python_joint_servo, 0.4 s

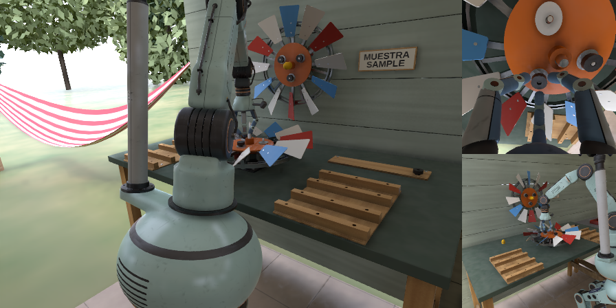R joints -31 19 100 -6 52 -124, 404 245 118, 0 1 -100, -93 38 0, 34, tips 0 -25 147, 22 12 146, -22 13 147. Torso joints 200. Base. Camera -472 -474 390, 70 64 -31, 66 -75 -6
arm.servo_j([-0.536, 0.327, 1.748, -0.111, 0.909, -2.156])
arm.gripper.move(0.034)
arm.move_thumb(0.000, -0.025, 0.147)
arm.move_index(0.022, 0.012, 0.146)
arm.move_middle(-0.022, 0.013, 0.147)
torso.move(0.200)
base.move(0.000, 0.000, 0.000)

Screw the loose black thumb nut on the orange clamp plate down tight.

arm.servo_j([-0.533, 0.330, 1.753, -0.104, 0.899, -2.910])
arm.gripper.move(0.025)
arm.move_thumb(0.000, -0.020, 0.147)
arm.move_index(0.018, 0.010, 0.146)
arm.move_middle(-0.018, 0.010, 0.147)
